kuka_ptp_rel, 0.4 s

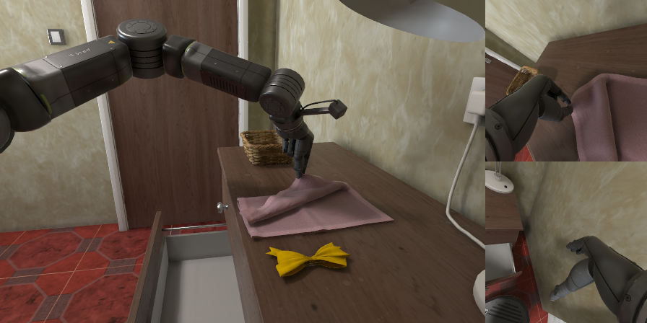R joints 155 9 -83 98 -74 97 -89, 364 64 1114, 0 0 -100, 100 0 0, 96, tips 15 -12 123, 21 106 124, 4 106 125, -13 107 122, -28 104 102. L joints 21 111 -29 85 73 -72 96, 349 740 843, -1 3 -100, 15 -99 -3, 0, tips 14 -37 125, 16 -54 126, 6 -45 63, -10 -41 57, -22 -41 52. Torso joints 146. Camera 619 141 1088, -56 76 -32, 81 59 -1

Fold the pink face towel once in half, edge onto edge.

R: PTP_REL {A1 0.01, A2 0.05, A3 0.02, A4 0.04, A5 0.01, A6 0.00, A7 0.00}
L: PTP_REL {A1 0.04, A2 0.23, A3 0.15, A4 0.52, A5 -0.45, A6 0.30, A7 -0.25}
L: SET_ring({ring_x 0.4, ring_y -1.7, ring_z -0.8})
L: SET_little({little_x -0.4, little_y -1.0, little_z -0.9})
